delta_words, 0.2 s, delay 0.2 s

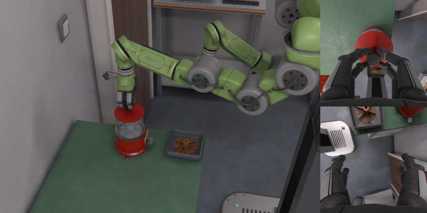R 159 1018 1337, -20 97 -11, -93 -16 33, 126, tips 18 -74 147, 18 74 147, -18 74 147, -18 -74 147. L -135 982 1174, 0 100 0, 21 0 98, 13, tips 18 14 146, 18 -15 147, -18 -16 146, -18 17 147. Base. Camera 1212, -1 65 76, 100 1 0

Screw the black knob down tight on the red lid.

L right 0 cw 48 close 13t500486495i500517493m500517493r500482493 B500500500
